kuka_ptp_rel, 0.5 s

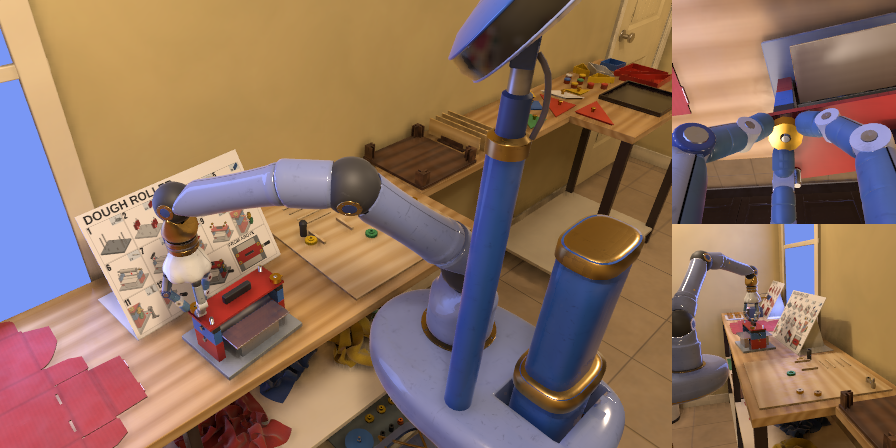R joints -71 42 -35 72 24 72 162, 407 432 132, 0 1 -100, -58 -81 -1, 20, tips 0 -17 146, 16 9 146, -16 9 146. Torso joints 517. Base. Camera -398 738 909, 62 -53 -58, -65 -76 -1

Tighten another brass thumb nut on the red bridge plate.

PTP_REL {A1 0.88, A2 -0.52, A3 1.30, A4 -0.50, A5 -1.06, A6 0.48, A7 -5.29}
GRIP(19.4)
SET_thumb({thumb_x 0.0, thumb_y -6.9, thumb_z 2.9})
SET_index({index_x 10.8, index_y 5.5, index_z 5.1})
SET_middle({middle_x -10.4, middle_y 4.6, middle_z 4.8})
